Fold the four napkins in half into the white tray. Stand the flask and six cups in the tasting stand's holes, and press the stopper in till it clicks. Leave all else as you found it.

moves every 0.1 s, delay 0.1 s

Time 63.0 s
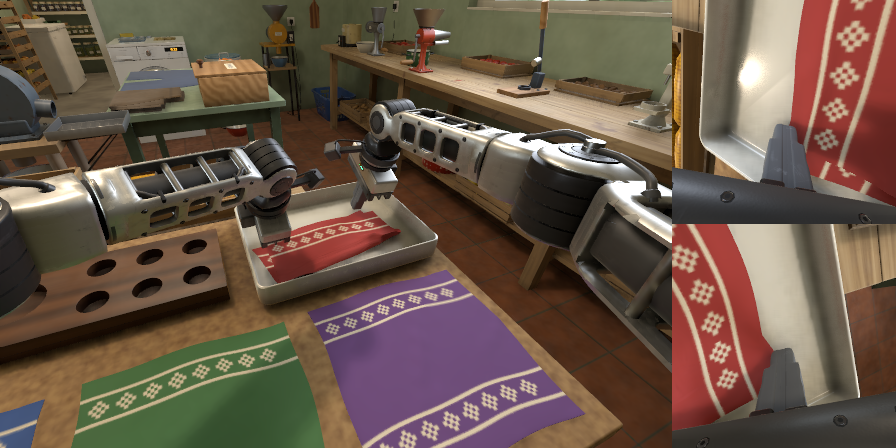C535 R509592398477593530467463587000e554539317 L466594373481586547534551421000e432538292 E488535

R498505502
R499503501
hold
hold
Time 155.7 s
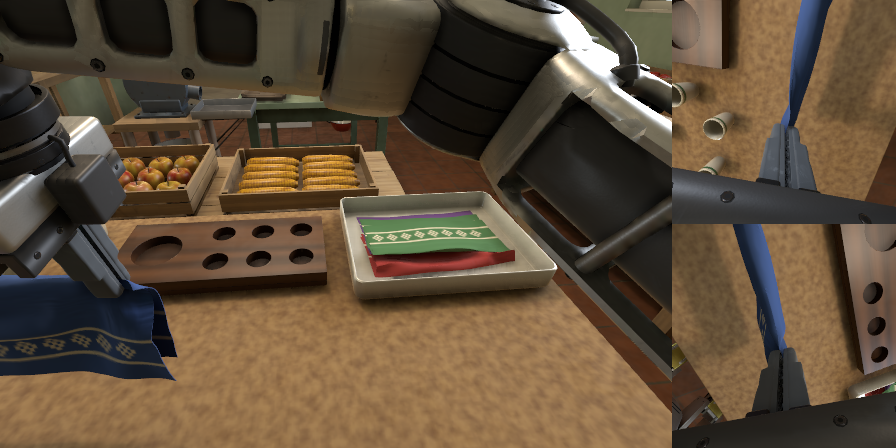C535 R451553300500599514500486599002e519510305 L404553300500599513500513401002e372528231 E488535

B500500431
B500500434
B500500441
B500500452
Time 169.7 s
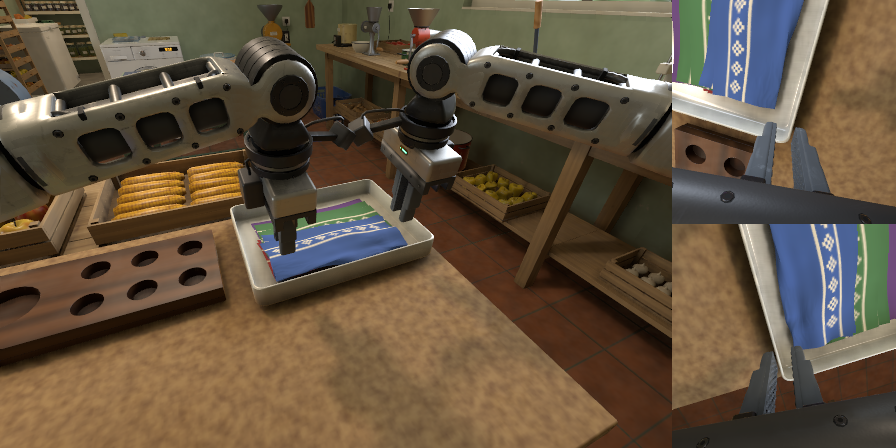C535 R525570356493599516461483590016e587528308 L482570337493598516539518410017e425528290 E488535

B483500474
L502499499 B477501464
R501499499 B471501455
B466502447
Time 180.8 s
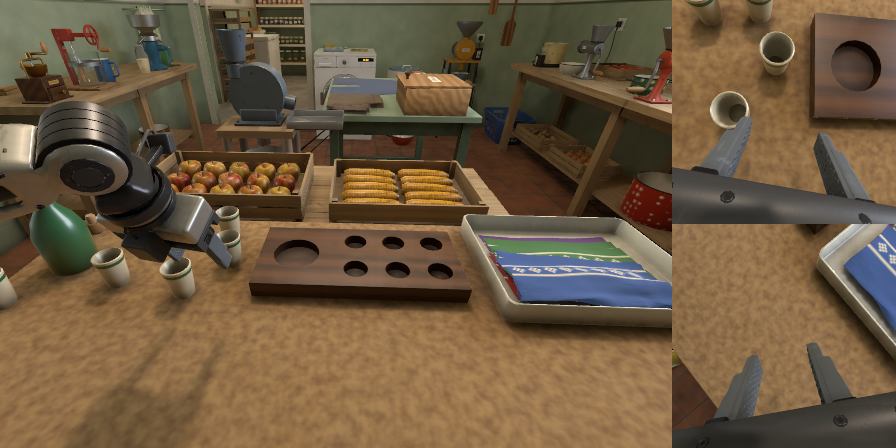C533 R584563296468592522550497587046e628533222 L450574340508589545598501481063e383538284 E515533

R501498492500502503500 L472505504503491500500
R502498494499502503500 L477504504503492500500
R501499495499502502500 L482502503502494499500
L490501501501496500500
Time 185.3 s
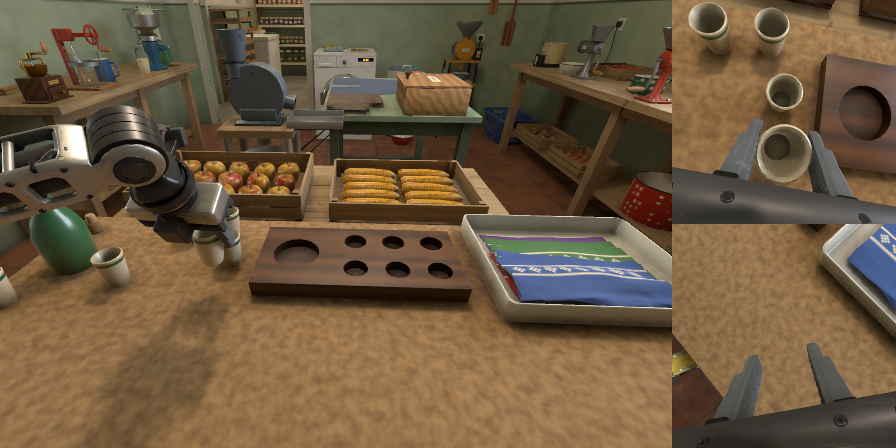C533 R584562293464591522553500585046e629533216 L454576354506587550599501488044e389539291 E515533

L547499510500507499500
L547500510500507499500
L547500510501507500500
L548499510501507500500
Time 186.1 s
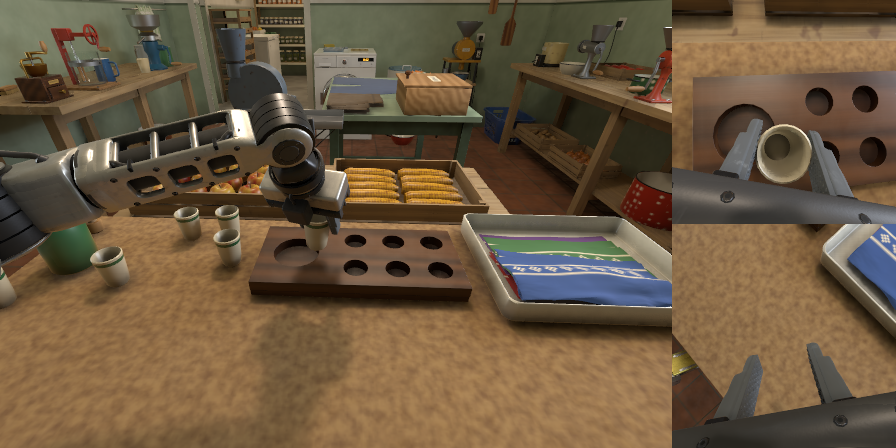C533 R584561293464591522553500585046e629533216 L495575364516587547595501468044e420539314 E515533

L547499510500507499500
L547499510501507500500
L547499510501507500500
L546499510500507500500
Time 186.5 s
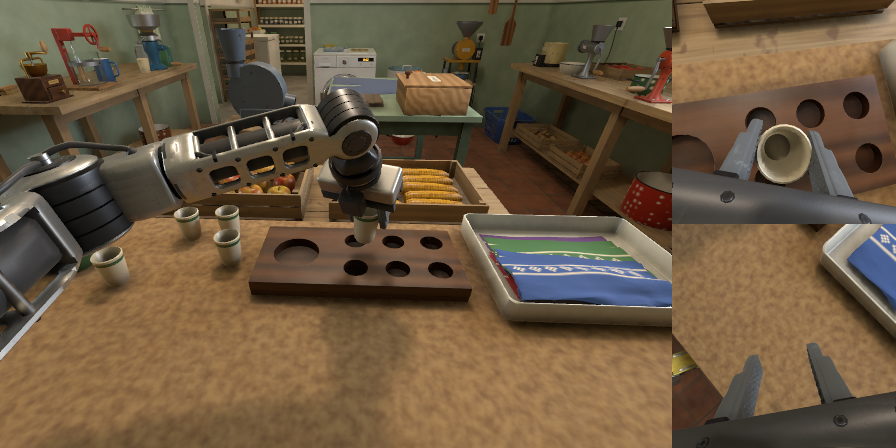C533 R584561293464591522553500585046e629533216 L516575368521587545590500457044e438540318 E515533

L544499509500507499500
L539501508501506499500e537496497
L534502508501505500500e535494495
L528502507500504500500
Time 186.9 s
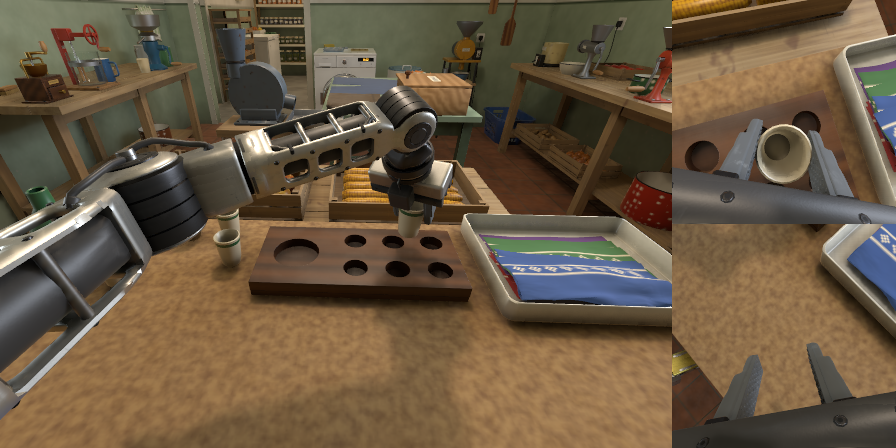C533 R584561293464591522553500585046e629533216 L535575372526587543586500448044e457539318 E515533

L523503505500503500500
L514507503501502499500
L506510501
L501508501
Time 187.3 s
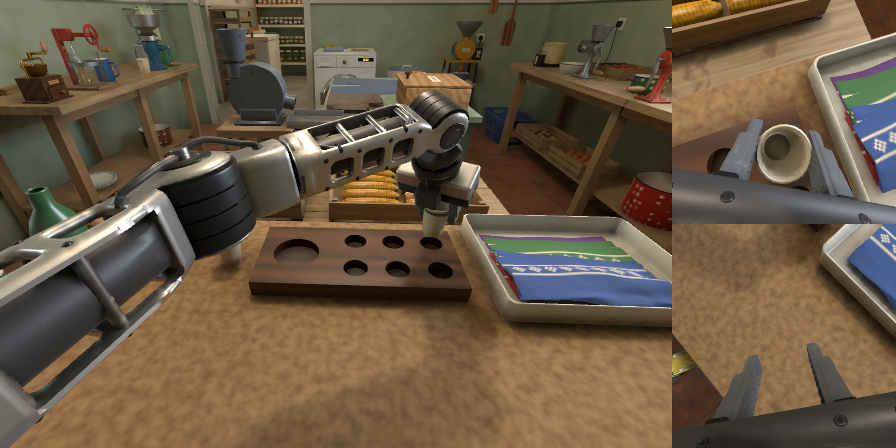C533 R584561293464591522553500585046e628533216 L545577374528587542583500444044e468538316 E515533

hold
hold
hold
L500501499
L500503499499501500500
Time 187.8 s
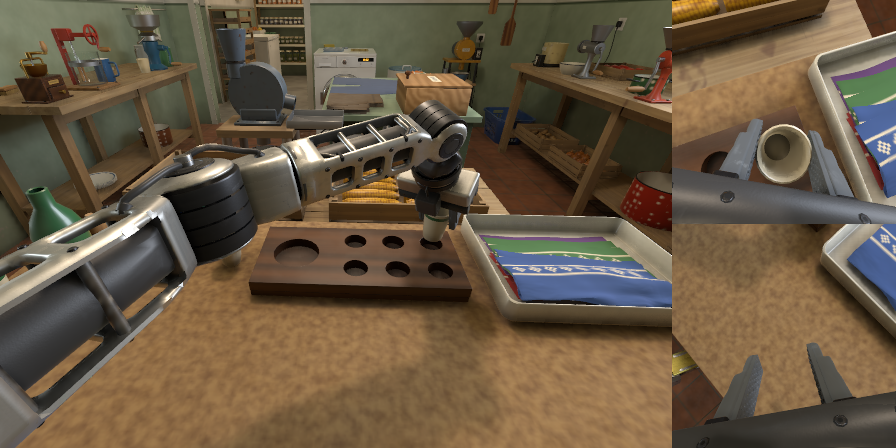C533 R584561293464591522553500585046e629533216 L546579374528586542583500444044e468539316 E515533

L500504499
L500505499
L500505498
L499505499
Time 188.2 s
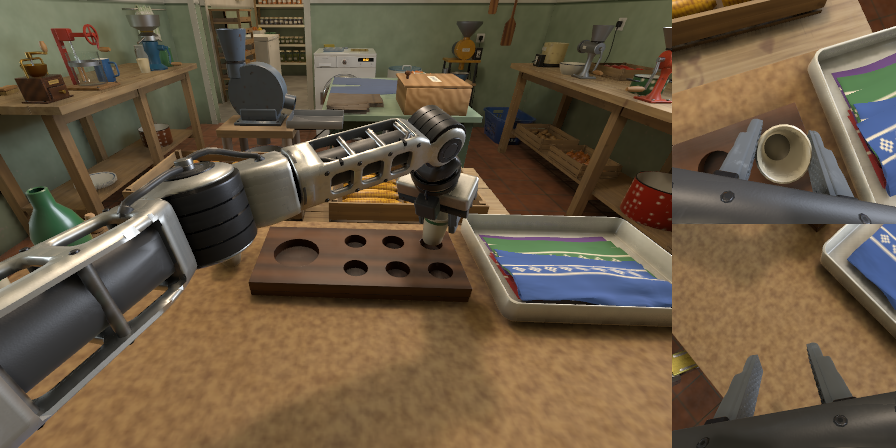C533 R584561293464591522553500585046e629533216 L546581374528587541582500443044e468540316 E515533

L499506500500500501500
L500506500
L501506499
L500506500
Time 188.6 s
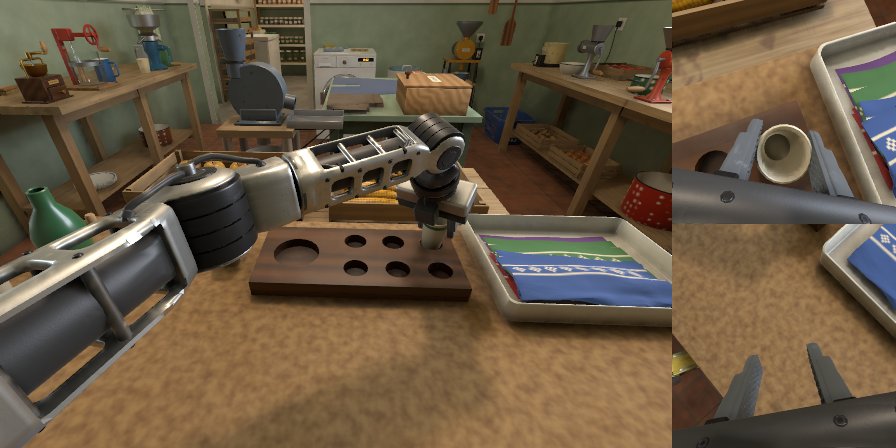C533 R584561293464591522553500585046e629533216 L546584374528587541582500443044e468541315 E515533

L500506500
L500505500
L500505500
L500504500
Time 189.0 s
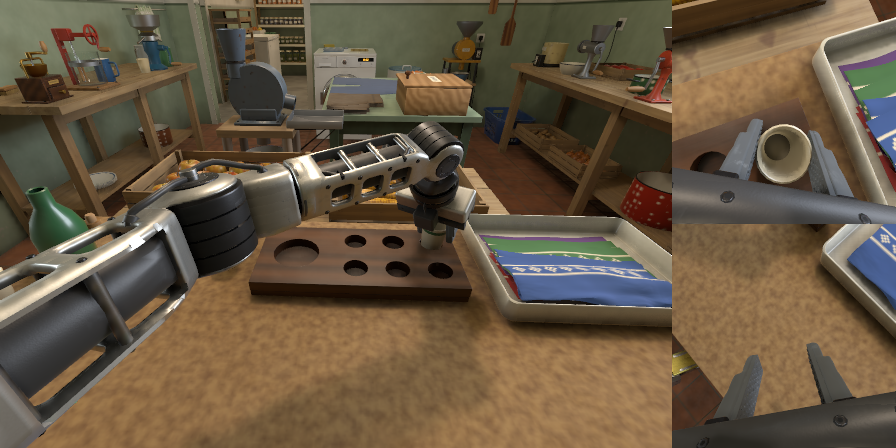C533 R584561293464591522553500585046e629533216 L546586374528587541582500443044e468543315 E515533

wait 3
L500502500
L500503500
L500504500
hold
L500505500
L500500500
hold
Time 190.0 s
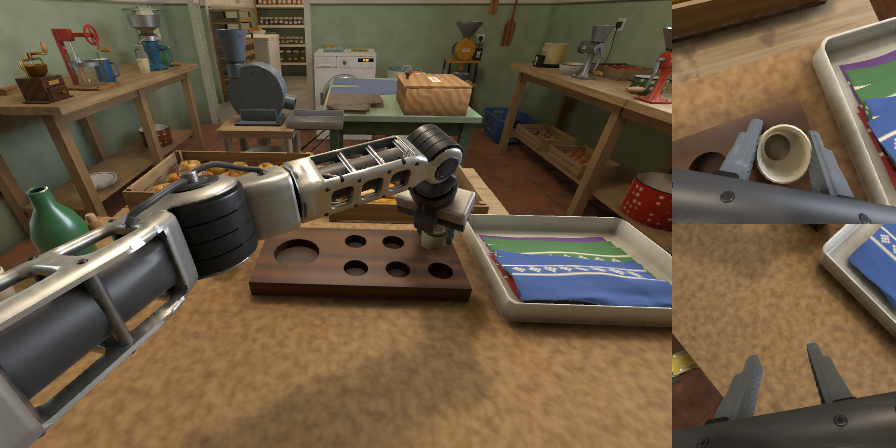C533 R584561293464591522553500585046e629533216 L546587374528587541582500443044e468543316 E515533

hold
hold
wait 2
L500500499500500500519
hold
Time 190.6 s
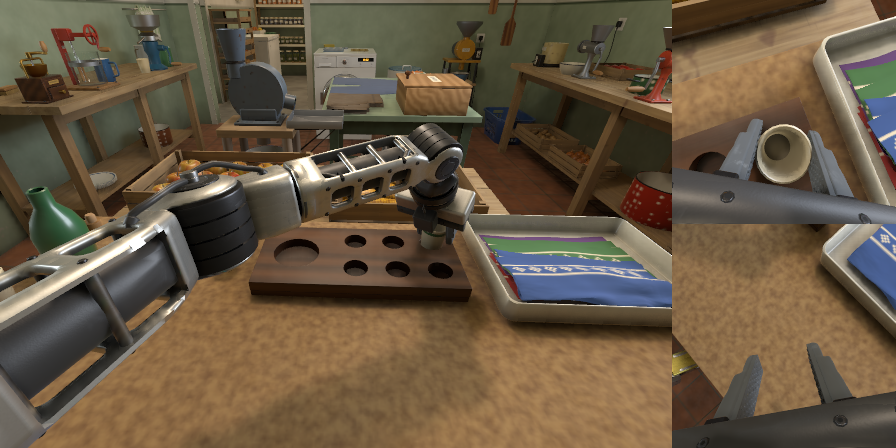C533 R584561293464591522553500585046e629533216 L546587374528587541582500443044e468543315 E515533

hold
hold
hold
hold
L498494498
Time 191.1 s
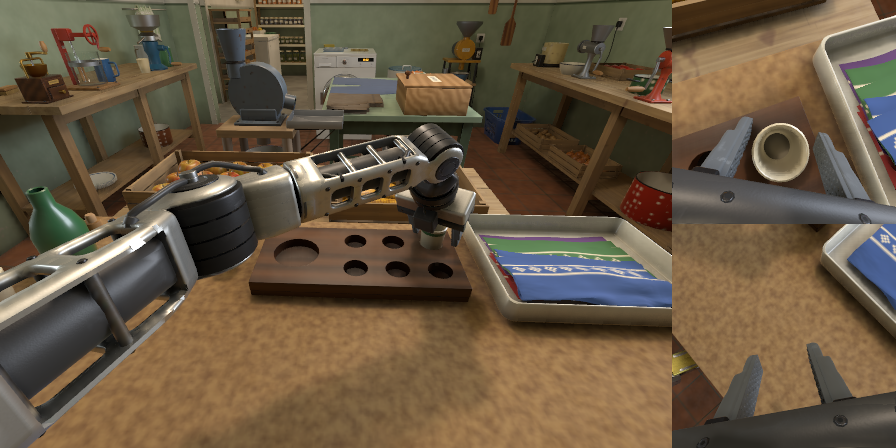C533 R584561293464591522553500585046e629533216 L546587373528587541582500443063e468543315 E515533

L495487495
L493481492
L492479490
L488478490500499500500
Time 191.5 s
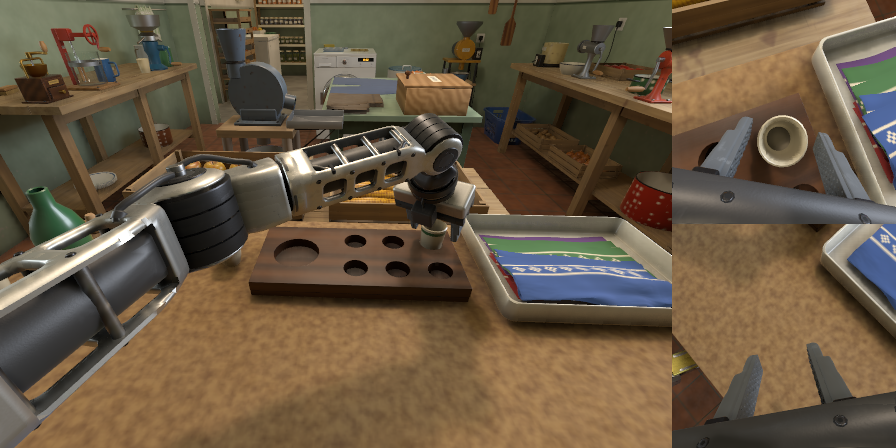C533 R584561293464591522553500585046e629533216 L544582371528587541582500443063e465541316 E515533

L481480491500498500500
L470488493500496500500
L461496495500494500500
L456500497499494500500e457501501
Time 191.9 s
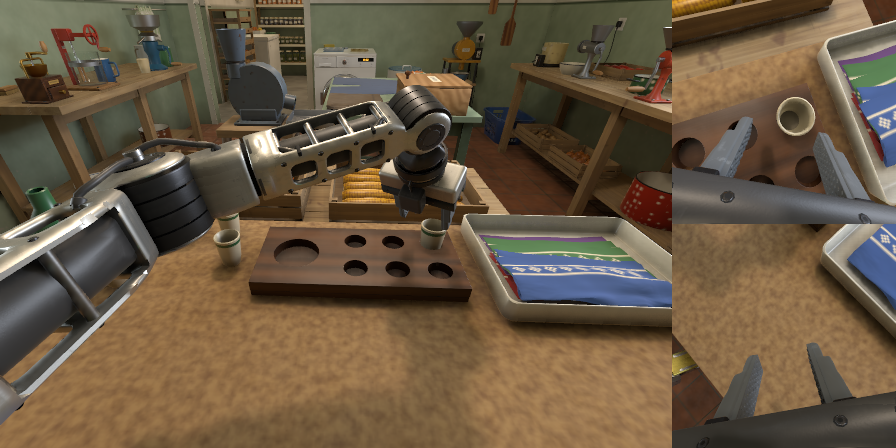C533 R584561293464591522553500585046e629533216 L535574367526587542584501446063e454539318 E515533

L455501498499494500500e458499499
L455501498500493500500
L455502498500493500500
L454502498500493500500
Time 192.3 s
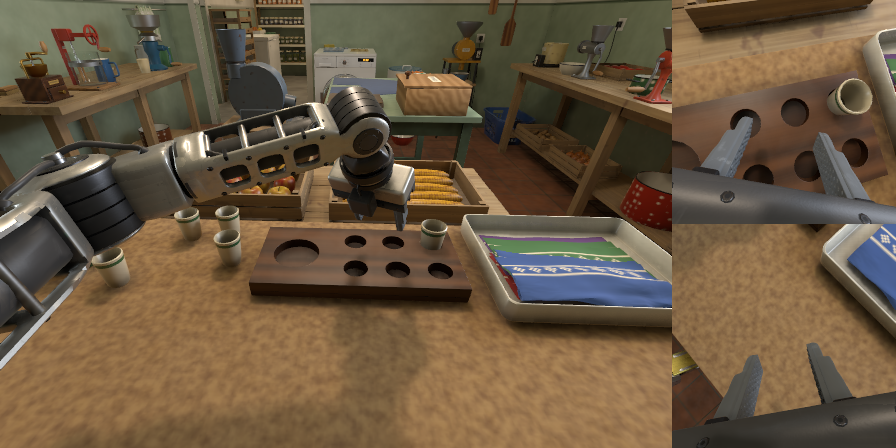C533 R584562293464591522553500585046e629533216 L516574366523587545589500455063e436540318 E515533

L454502498500493500500
L455501497500493500500
L455501497499493500500
L455502498499493500500
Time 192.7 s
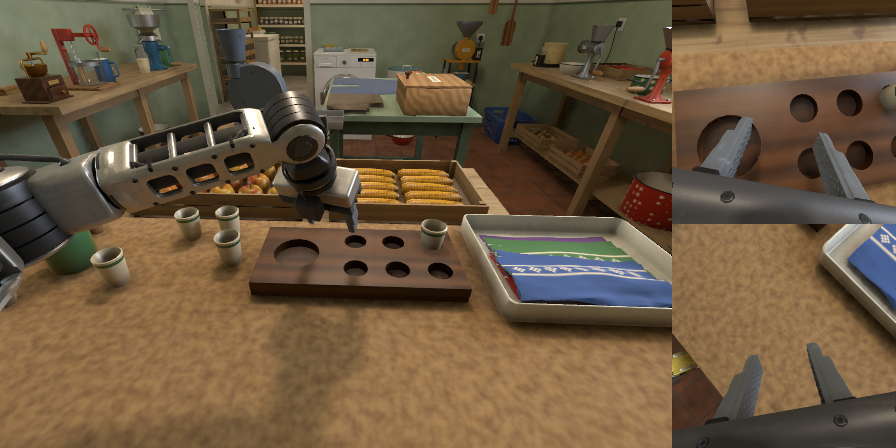C533 R584562293464591522553500585046e629533216 L496575365518586547594500465063e420541313 E515533

L455502498500493501500e467496483
L455501498500493501500
L455501498500493500500
L457502497500494500500
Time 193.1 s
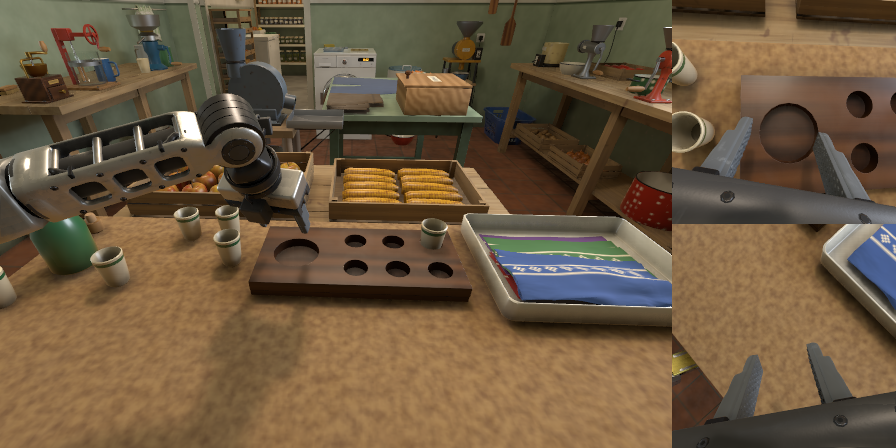C533 R584561293464591522553500585046e629533216 L476575364513586549597500475063e405540306 E515533

L461501497500494500500
L467501498500495500500
L472501499500496500500
L478500499500497500500
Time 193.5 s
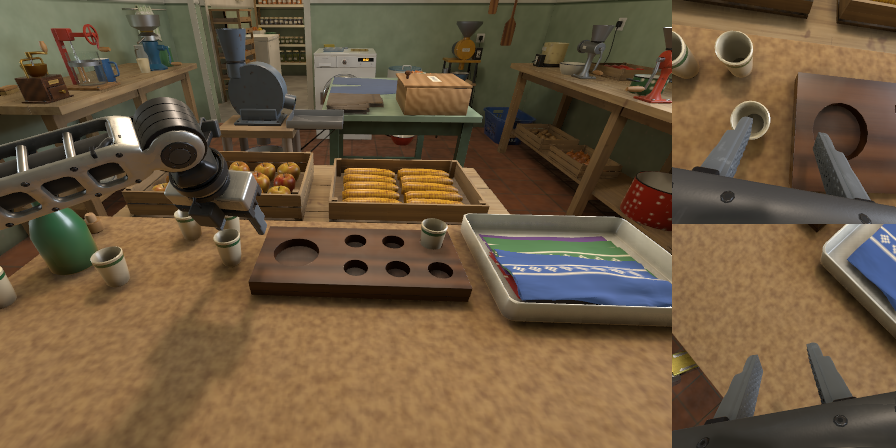C533 R584561293464591522553500585046e629533216 L458576363509586550599500483063e394540297 E515533

L483500499500497500500
L490501500
hold
hold
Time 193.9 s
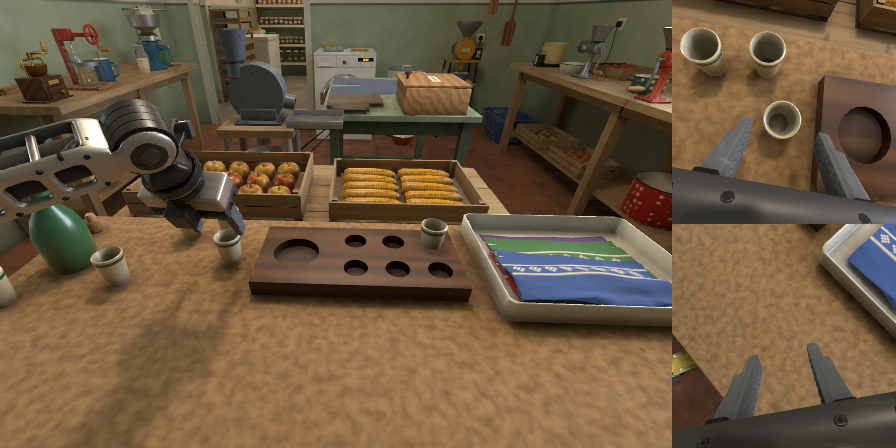C533 R584561293464591522553500585046e629533216 L451576362507586550599499487063e390540292 E515533

hold
L501505503
L501511506
L501516509499500501500
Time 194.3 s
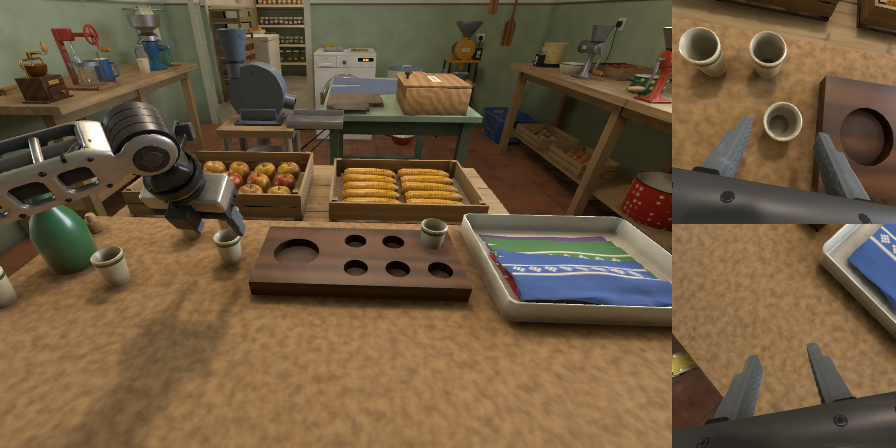C533 R584561293464591522553500585046e629533216 L451577363507586550599499487063e390540293 E515533

L501517510
L502519510
L501519510
L502516509
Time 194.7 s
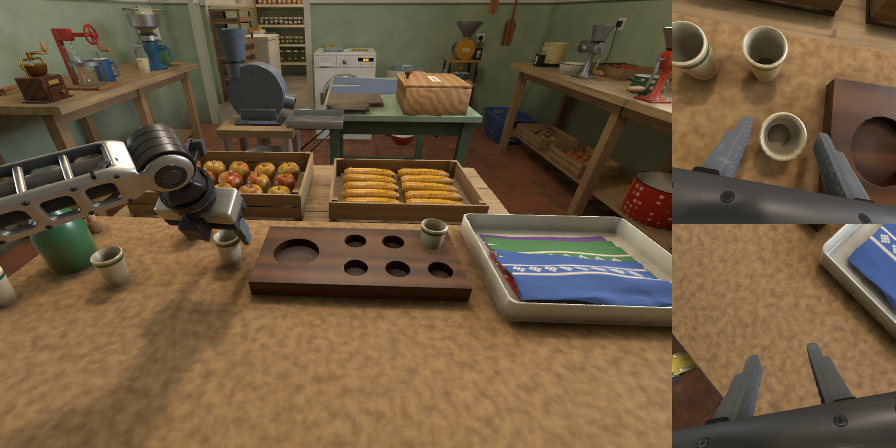C533 R584561293464591522553500585046e629533216 L452585367506587549599500487063e392543295 E515533

L501512507
L500506504
L500502501
hold
